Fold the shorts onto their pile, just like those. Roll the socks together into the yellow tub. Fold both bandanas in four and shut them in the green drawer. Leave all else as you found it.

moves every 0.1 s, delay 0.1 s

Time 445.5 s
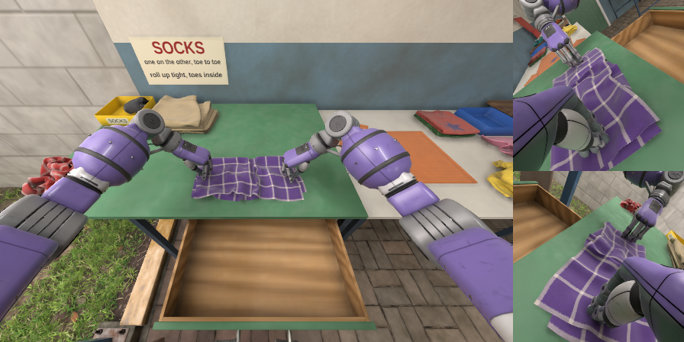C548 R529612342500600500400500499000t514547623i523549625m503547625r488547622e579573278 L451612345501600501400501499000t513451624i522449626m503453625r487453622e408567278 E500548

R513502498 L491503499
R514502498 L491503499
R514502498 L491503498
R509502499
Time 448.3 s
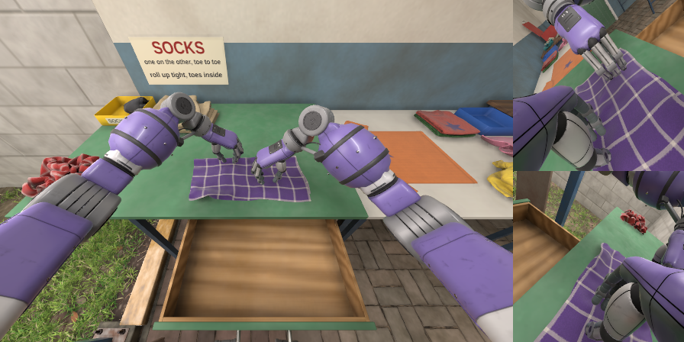C548 R506603333500600500400500497025t515527624i521567626m504567625r487568622e573574281 L475603356502599512400502497020t515471624i521436625m504435625r487435622e420565287 E500548

R471508496t500493500i500506500m500507500r500506500 L527508508t500507500i500494500m500494500r500494500
R475508497t500498500i500502500m500502500r500502500 L525508507502500499500t500502500i500498500m500498500r500498500
R482506498t500493500i500507500m500507500r500507500 L518506505503500499500t500507500i500493500m500493500r500493500
R488504498500499501500t500489500i500511500m500510500r500511500 L512505502503499499500t500511500i500489500m500490500r500490500
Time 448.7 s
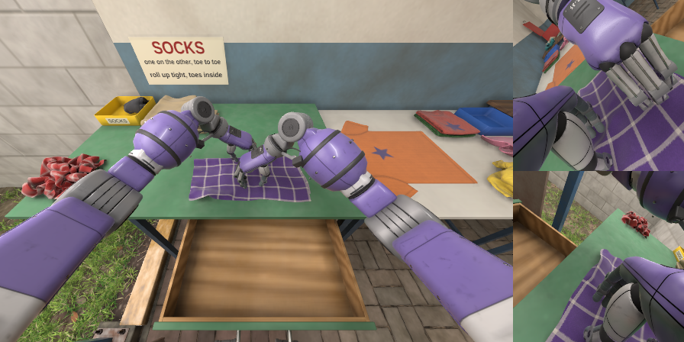C548 R494607332499600500400499496037t515521624i521573626m504573625r487573622e565575282 L487607360502599515400503497031t515476624i521430625m504430625r487429622e429565289 E500548

R493502499t500486500i500513500m500513500r500513500 L506502501t500515500i500485500m500485500r501487500
L502500500501500500500t500512500i500489500r500489500
Li500494500r500493500
Lm500498500
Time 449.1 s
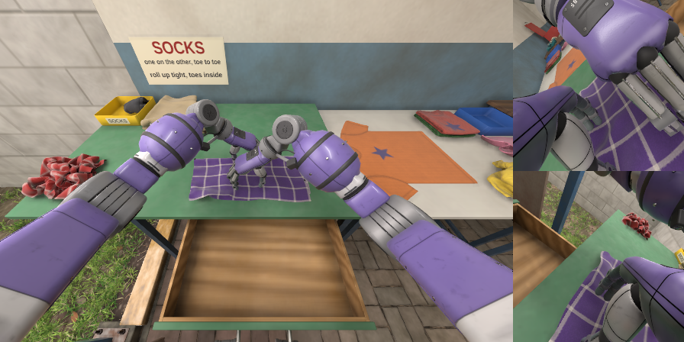C548 R492607332499600500400499496064t515508624i521586626m504586625r487587622e563576283 L489607360503598518400503496062t515491625i521415625m504415625r487415622e431566289 E500548

hold
hold
R500505500 L500506500
R501511500 L500511500
R500512500 L500512500
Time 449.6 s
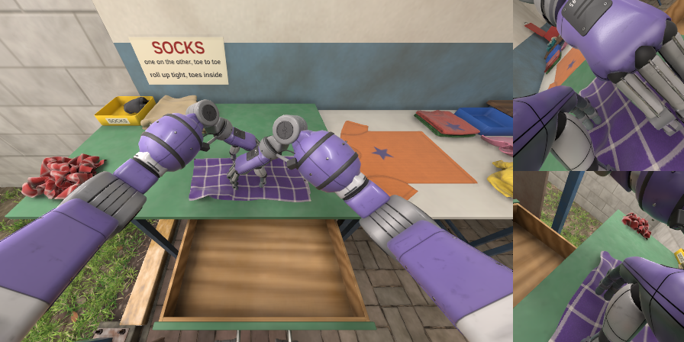C548 R492608332499600500400499496065t515507624i521587626m504587625r487587622e563576282 L489608360503598518400503496064t515493624i521414625m504414625r487413622e431567289 E500548

R500509500 L500509501
R500506500 L500506500
R500504500 L500504500500500501500
L500504500
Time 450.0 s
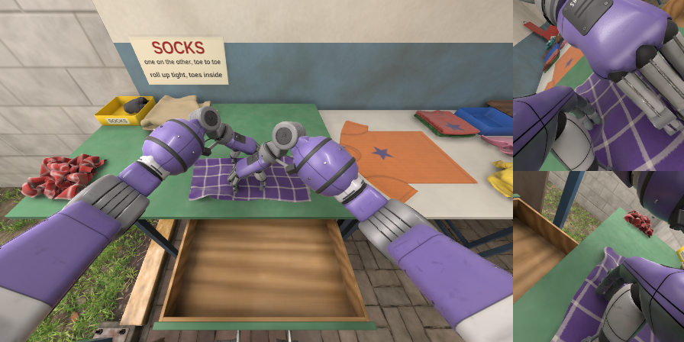C548 R492612332498600500400498496065t514507624i521587626m504587625r487587622e563578282 L489612360503598518400503496065t514493624i521414625m504414625r487413622e432568289 E500548

Rt501503500i500498499m500497500r500497500 Lt501497500i500502500m500502500r500502500
Rt501507500i500498500m500498500r500495500 Lt501491500i500505500m500503500r500506500
Rt501517499i500493500m500496500r500495500 Lt502479498i500511499m500506499
Rt502528496i499487499m501493499r500496500 L499503500500500499500t503466494i499519498m500509498r500505500
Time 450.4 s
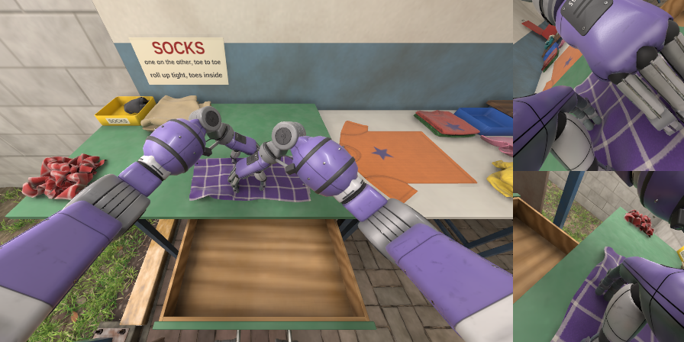C548 R492612332499600500400499496063t515507624i521585625m504585625r487584622e563578282 L489612360502598518400502496062t514492624i521415625m504416625r487416622e432568289 E500548

Rt502531494i499484498m501490498r500496500 Lt504461489i499523496m500513497r500506500
Rt502523495i500485498m500489499r500493500 Lt502476493i500517497m500513499r500510500
Rt500508499i500491499m500492500r500491500 Lt501493498r500510500
Rt499497502m500494501r500490500 Lt500506504i500500501m500502501r500505500
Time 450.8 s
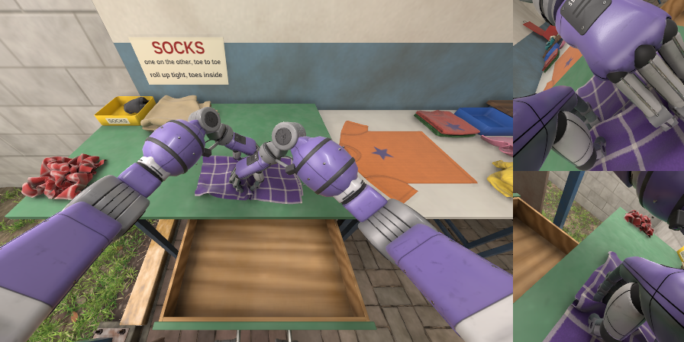C548 R492612332498600500400498496018t517539619i520569624m504574623r487578622e563578281 L489612360503598518400503496005t517454616i520437623m504430623r487424622e432568289 E500548

R501502500500500501500t499494503i500499501r500492500 Lt499516506i500495502m500498501r500500499
Rt499492503i500502501m500499501r500497500 Lt498523506i500490502m500495502r500497500
Rt499490503i500503501r500501500 L500502500500500499500t498516504i501492502m500498501r501500500
Rt499488503i501505502m500501501r500503500 Lt499510502i501493502m500500501r500501500
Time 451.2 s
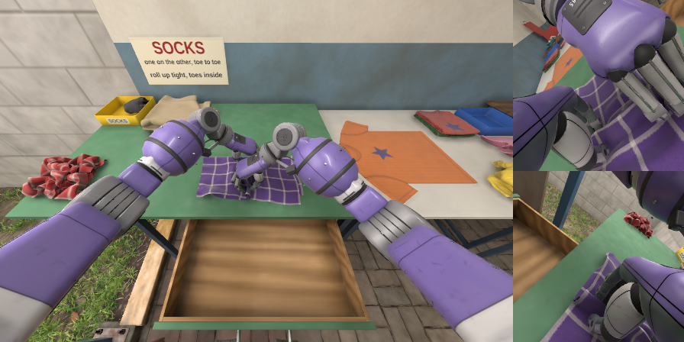C548 R492612332497600500400497495017t516536622i520565624m504569624r487568622e563578281 L489612360503598518400504496020t516468622i520435624m504430624r487428621e432568289 E500548

Rt500492502i501501501m500499501r500499500 Lt500503501i500500501m500502500r500503500
Rt500498501i500501500m500499500r500495500 Lt500498500i500501500m500501500r500505500
Rt501506499i500497499m500498499 Lt501487497i500507498m500503499r500505500
Rt501515496i500492498m500495498 L499503501499501500500t503474492i499515496m500507498
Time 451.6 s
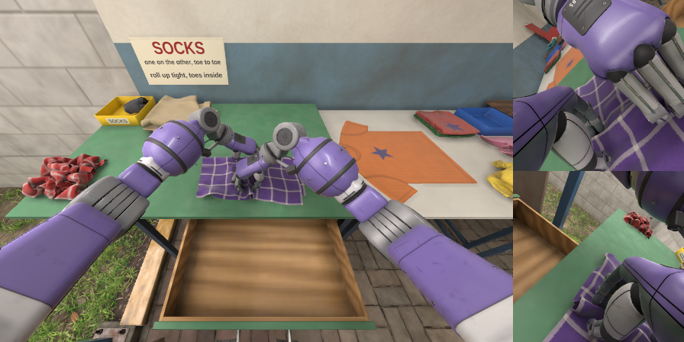C548 R492612332497600500400497495023t515531623i521568625m504569625r487568622e563578281 L489612360504598518400505496027t515472624i521430625m504431625r488431622e431568289 E500548

R500503500500501501500t503523492i500487497m500493498 L499503500499501499500t504466485i499520493m501510496
R500502500500501502500t502519492i499488496m500494498r500499500 L499502500500500499500i500516495m501509497r500503500
Rt502513495i499490497m500495499r500497500 Lt503481490i500515495m500508498r500503500
Rm500496499r500497500 L499502501500500499500r500503500
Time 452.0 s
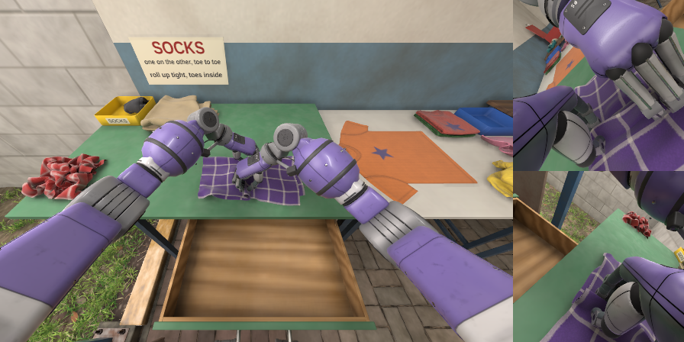C548 R492612332496600500400496496001t516546619i521561623m504563623r487565622e563578281 L489612360505598518400506497000t516453618i521439623m505436623r488435622e431568288 E500548

R500501501499500501500t502511495i500490497r500497500 Lt503481490i499516494m500509497r500503500
Rt502512495i500488497m500495499r500497500 L499502500500500499500t503480490i499518494m501510497r500503500
R500502500500500501500i500488496 L500502500500500499500t503480489i499518493r500503500
Rt502513494 L500503500500500499500t503479489i499519493
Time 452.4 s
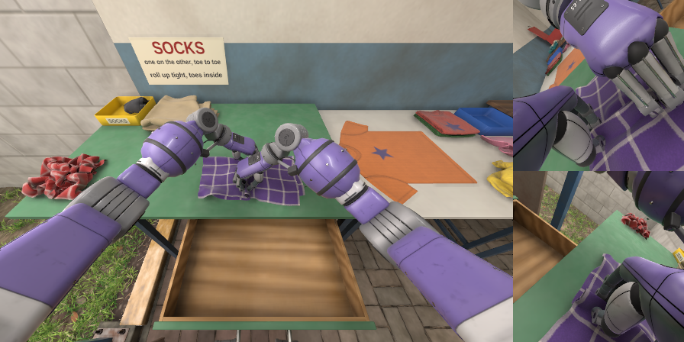C548 R492612332495600500400495496000t516546620i521561624m504561623r487561622e563579281 L489612360507598518400507497000t517453619i521439624m504438624r488439622e431569288 E500548

R501502500500499501500t502514494i499487496m500495499r500498500 Lt503478488m500510496r500503500
L499502501m500510496
Rm500495498r500498500 L499503501500500500500t504477488i500520492m500511496
Rt502515493i499485495m500494498r500498500
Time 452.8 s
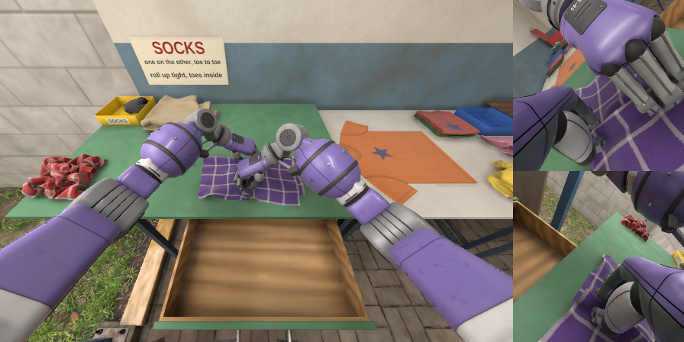C548 R492612332493600500400493496000t516547620i521561625m504560624r487559622e564579280 L489612360508598518400509497000t516453619i519439625m504438624r488442622e431569288 E500548

Lt504477487
R500503500t502516493 Lt504477487i502522492r500502500
Rr500499499
Rm501494497 Li500522491m501511495
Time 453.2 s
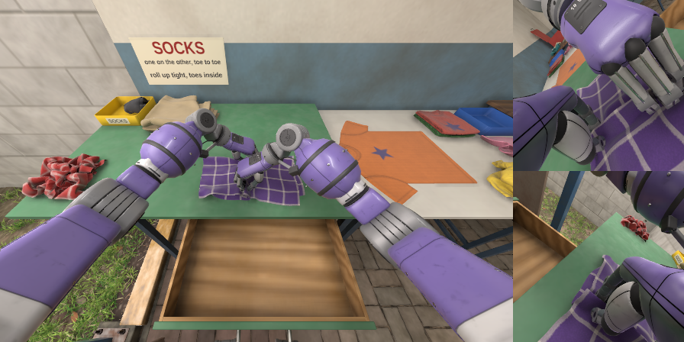C548 R492612332493600500400493496000t516547621i520561625m503559624r487557622e564579280 L489612360509598518400509497000t517453620i521439625m504439625r487443622e431569288 E500548

Rt502517492i500484494r500498500 Lt503475486m501512495
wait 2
Li502522491
Rm500493497
Lr500501500
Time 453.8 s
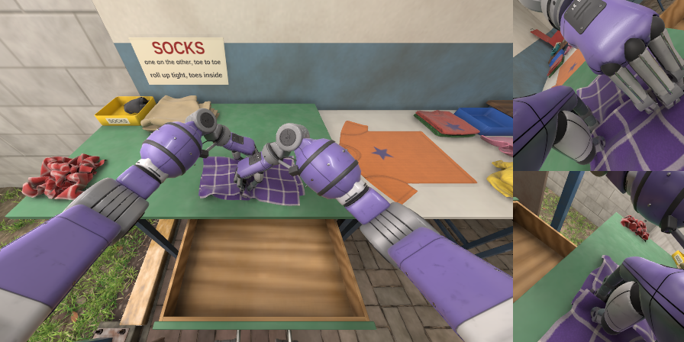C548 R492612332493600500400493496000t516547621i521561625m504559625r487556622e564579280 L489612360509598518400509497000t516453620i518439625m505439625r487443622e431569288 E500548

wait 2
Lt504475486
hold
Lm500512495
Lr500501499
hold
Li502523491
Lr500501500
R500503500 L500503500i501523490
R500499500 L500499500
R500494499500500501500 L499494500
R500490499 L499490500500500500500t505476487i505523491r500501500
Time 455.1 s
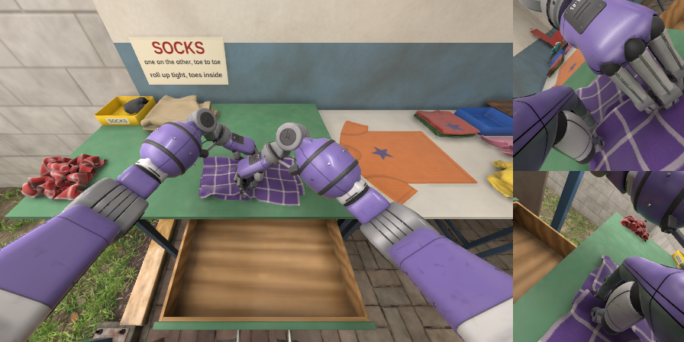C548 R492611332493600500400493496000t516547621i521561625m504559624r487555622e564579280 L489611360508598518400509497000t515452620i515438625m504440625r487445622e431569288 E500548

R500489499500500501500 L500488499500500499500t504483492i505518494m501509497
R500487500500500502500 L500487499t501490496i502514495m500506497
R500488500 L500488500t499492497i497512496m500506497
R500488500500500501500 L500488500500501499500t499492497r500501500e496494503
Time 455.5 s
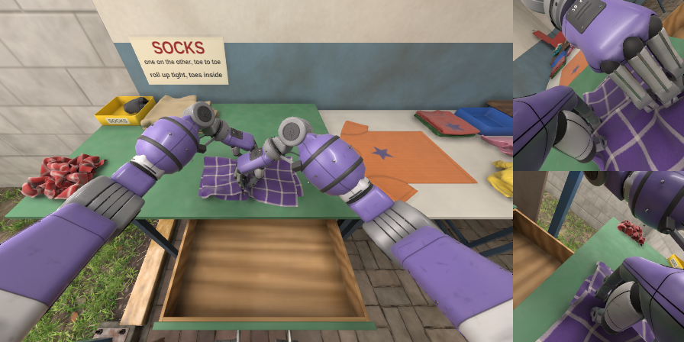C548 R492606331491600500401491496000t516547621i521561625m504558624r487555622e565578281 L489606360509598518401510497000t517453621i521439626m504440625r487445622e429568288 E500548

R500489499 L500489499
R500493499 L500493499
R500497500 L500497500
hold
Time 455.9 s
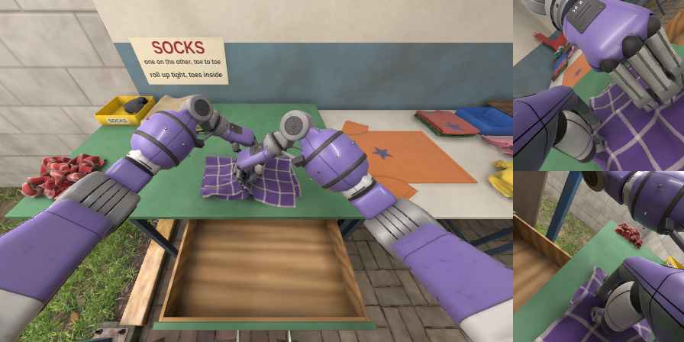C548 R492602331490600500401490496000t516547621i521561625m504558624r487555622e565577281 L489602360510598518401510498000t517454621i521439626m504440625r487446622e428566289 E500548

hold
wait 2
R502492499500501502500 L503492499
R504483498 L505483498500500499500
R506479498500500502500 L506479498
